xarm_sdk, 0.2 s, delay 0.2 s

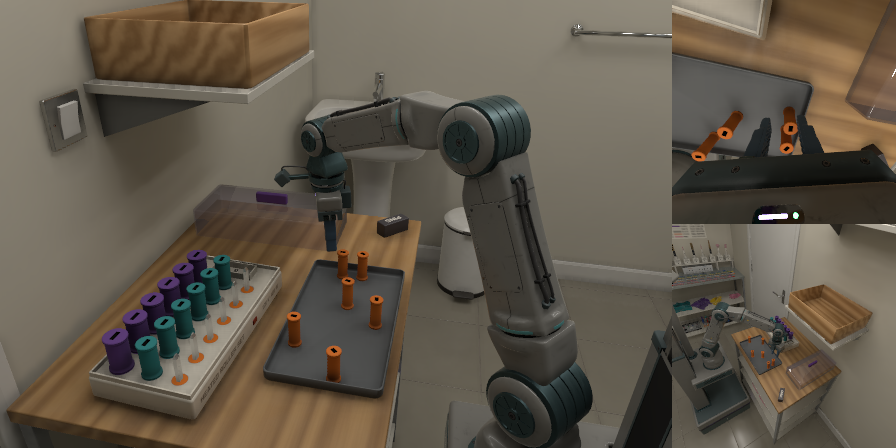R 438 -314 921, -6 -2 -100, 29 -96 0, 34. Base. Camera 234 599 1450, 18 -87 -46, -98 -21 1
arm.set_servo_cartesian([437.8, -314.1, 921.0, 180.0, 3.5, 16.9])
arm.set_gripper_position(261)
base.move(0.0, 0.0, 0.0)

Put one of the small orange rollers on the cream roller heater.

arm.set_servo_cartesian([414.0, -330.3, 911.7, 180.2, 0.0, 9.6])
